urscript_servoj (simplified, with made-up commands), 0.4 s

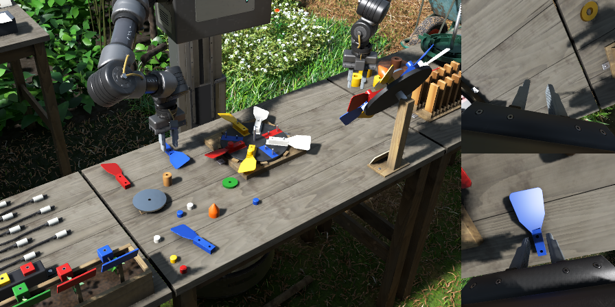R joints 69 36 -127 138 -66 -48 1, 230 -266 36, 0 0 -100, 10 -100 0, 33. L joints 99 64 -125 129 -66 -14 -68, 350 400 145, 0 0 -100, 62 78 0, 33. Torso joints 882. Base. Camera 1664 -814 1119, -71 38 -59, 48 88 0
right: servoj([1.1963, 0.6349, -2.2177, 2.4006, -1.1432, -0.8329, 0.0119])
right: rq_move(179)
left: servoj([1.7238, 1.1249, -2.1864, 2.2578, -1.1495, -0.2409, -1.1854])
left: rq_move(179)
set_torso([0.882])
set_base([0.000, 0.000, 0.0000])

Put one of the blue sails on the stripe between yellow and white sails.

right: servoj([1.1368, 0.6589, -2.1943, 2.3346, -1.0920, -0.8498, -0.0954])
left: servoj([1.7236, 1.1255, -2.1865, 2.2571, -1.1490, -0.2408, -1.1867])
set_base([0.000, 0.000, -0.0001])
